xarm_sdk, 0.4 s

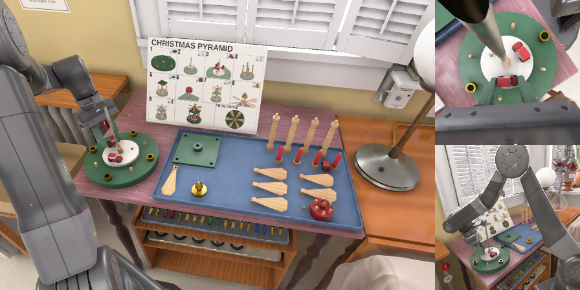R 383 322 70, -4 -34 -94, -99 11 0, 39. Base. Camera 61 -282 643, 60 38 -70, 54 -84 1
arm.set_servo_cartesian([382.9, 321.8, 70.2, -179.8, -19.9, -96.6])
arm.set_gripper_position(301)
base.move(0.0, 0.0, 0.0)

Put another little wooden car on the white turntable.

arm.set_servo_cartesian([382.2, 321.5, 60.5, -179.6, -19.7, -96.7])
arm.set_gripper_position(263)
base.move(-0.2, 0.2, 0.0)
